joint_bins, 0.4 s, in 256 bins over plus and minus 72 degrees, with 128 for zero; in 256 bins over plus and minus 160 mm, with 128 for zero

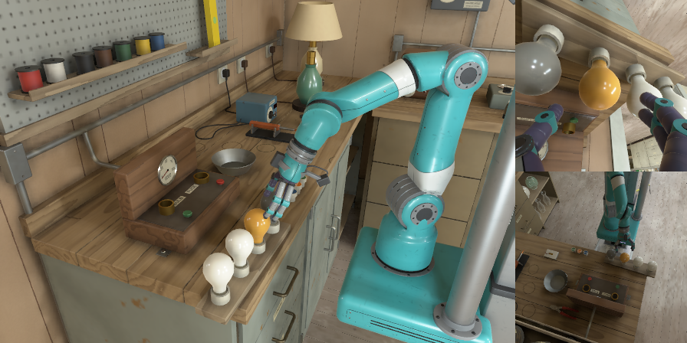R joints -27 -12 127 -11 43 -101, 352 150 1026, 41 21 -89, -45 89 0, 77, tips 0 -46 122, 10 45 123, -10 45 123. Torso joints 503. Camera 89 834 1500, 35 -81 -47, -92 -39 0

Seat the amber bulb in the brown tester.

128 132 130 130 122 130 157 128 134 128 128 123 128 128 124 128 128
